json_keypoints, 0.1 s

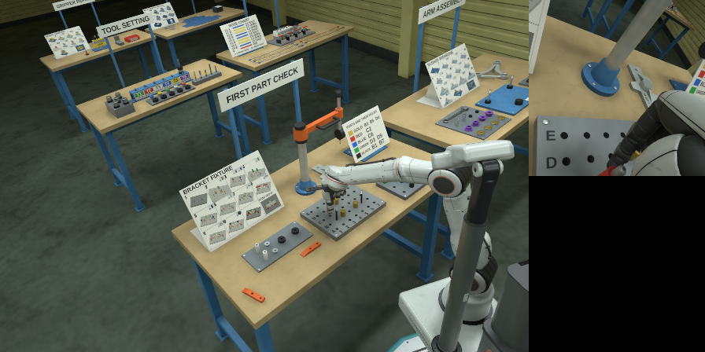R 609 276 78, 1 0 -100, 97 -25 1, 5, tips 22 47 177, 23 84 178, 9 64 89, -15 61 79, -31 60 72. Base. Camera -630 732 1211, 81 -13 -57, -25 -96 -14
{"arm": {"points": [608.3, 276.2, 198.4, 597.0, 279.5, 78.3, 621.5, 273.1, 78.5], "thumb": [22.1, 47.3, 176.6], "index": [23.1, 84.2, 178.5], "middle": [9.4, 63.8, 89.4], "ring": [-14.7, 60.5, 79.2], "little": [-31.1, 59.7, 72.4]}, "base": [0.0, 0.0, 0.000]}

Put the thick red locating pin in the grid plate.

{"arm": {"points": [608.1, 274.6, 196.3, 599.5, 277.7, 76.2, 618.9, 272.6, 76.4], "thumb": [24.5, 66.2, 170.7], "index": [25.7, 65.4, 172.1], "ring": [-14.3, 60.4, 79.1], "little": [-30.2, 59.2, 72.9]}}
